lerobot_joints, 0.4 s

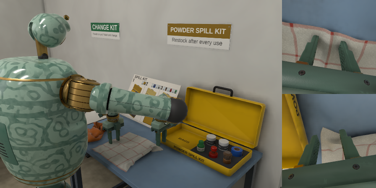R joints 77 52 -92 99 -130 91 112, 461 -277 56, 0 0 -100, -100 0 0, 40. L joints 62 9 -85 92 92 -110 20, 380 -21 13, 0 0 -100, 99 -12 0, 40. Torso joints 377. Base. Camera -406 -864 653, 73 60 -31, 63 -78 -2
{"right_j1.pos": 77.3, "right_j2.pos": 52.0, "right_j3.pos": -91.8, "right_j4.pos": 99.2, "right_j5.pos": -130.5, "right_j6.pos": 90.7, "right_j7.pos": 112.3, "right_grip.pos": 36, "left_j1.pos": 61.7, "left_j2.pos": 8.9, "left_j3.pos": -85.2, "left_j4.pos": 92.2, "left_j5.pos": 92.3, "left_j6.pos": -109.8, "left_j7.pos": 20.3, "left_grip.pos": 37, "t1.pos": 376.8, "forward.pos": 0.0, "left.pos": 0.0, "turn_left.pos": 0.0}

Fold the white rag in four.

{"right_j1.pos": 78.2, "right_j2.pos": 59.0, "right_j3.pos": -93.2, "right_j4.pos": 120.1, "right_j5.pos": -135.0, "right_j6.pos": 94.7, "right_j7.pos": 130.0, "right_grip.pos": 36, "left_j1.pos": 61.6, "left_j2.pos": 8.9, "left_j3.pos": -85.2, "left_j4.pos": 92.2, "left_j5.pos": 92.2, "left_j6.pos": -109.7, "left_j7.pos": 20.2, "left_grip.pos": 37, "t1.pos": 376.2, "forward.pos": 0.1, "left.pos": 0.2, "turn_left.pos": 0.0}
